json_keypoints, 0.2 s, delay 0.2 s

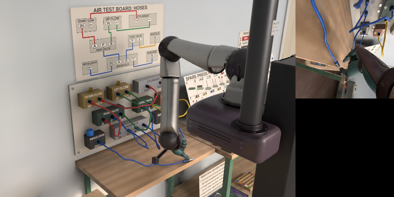R 380 -116 888, -25 -65 -71, 94 -35 -1, 10, tips 15 29 124, 15 65 126, 7 43 74, -10 40 66, -22 39 60. Base. Camera -405 790 1604, 71 -61 -35, -66 -75 0
{"arm": {"points": [410.2, -37.6, 973.4, 366.0, -110.8, 887.9, 394.1, -121.3, 887.6], "thumb": [15.1, 29.0, 124.1], "index": [15.0, 65.0, 125.7], "middle": [6.6, 43.0, 73.9], "ring": [-10.2, 40.4, 66.2], "little": [-21.6, 39.3, 59.6]}, "base": [0.0, 0.0, 0.000]}

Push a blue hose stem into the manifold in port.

{"arm": {"points": [406.9, -36.6, 954.1, 368.9, -112.7, 868.9, 389.4, -119.8, 868.8], "thumb": [15.2, 37.8, 122.0], "index": [16.3, 54.4, 122.8], "middle": [6.6, 43.0, 72.8], "ring": [-10.2, 40.4, 65.1], "little": [-21.5, 39.3, 58.5]}, "base": [0.1, 0.0, 0.000]}
